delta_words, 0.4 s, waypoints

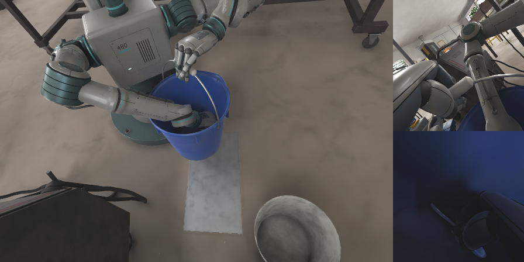R -70 737 493, -5 100 -4, 79 6 61, 0, tips 16 45 119, 22 58 122, 4 54 122, -13 54 120, -28 56 107. L -105 387 450, -43 80 -41, 57 59 56, 0, tips 16 -44 121, 22 -50 120, 6 -44 121, -13 -47 119, -28 -92 103. Camera 833, -13 83 55, 99 15 0

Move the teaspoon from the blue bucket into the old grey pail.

R left 7 up 25 near 6 tipnear 1 cw 1 tipleft 4t502521490i498484494m500487495r500497500l500497500 L up 1 away 1 tipaway 0t498475486i497519490m499505497r500502499l500496498
